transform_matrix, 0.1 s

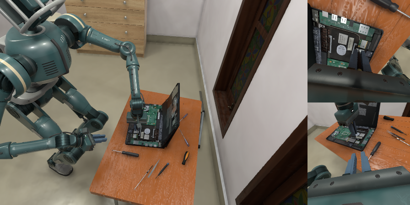R 388 -110 136, 54 70 -48, 79 -61 0, 14. L 501 63 71, 1 0 -100, -94 -33 -1, 9. Base. Camera 828 -630 1069, -23 67 -71, 93 37 5
right matrix: 0.293 0.790 0.539 0.388 0.375 -0.613 0.696 -0.110 0.880 -0.002 -0.475 0.136; gripper: 0.014
left matrix: 0.332 -0.943 0.006 0.501 -0.943 -0.332 0.003 0.063 -0.001 -0.006 -1.000 0.071; gripper: 0.009
base: 0.000 0.000 0.000

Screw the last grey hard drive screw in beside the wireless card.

right matrix: 0.293 0.790 0.539 0.388 0.374 -0.613 0.696 -0.110 0.880 -0.002 -0.475 0.136
left matrix: 0.330 -0.944 0.006 0.501 -0.944 -0.330 0.004 0.063 -0.001 -0.007 -1.000 0.067; gripper: 0.000
base: 0.000 0.000 -0.001
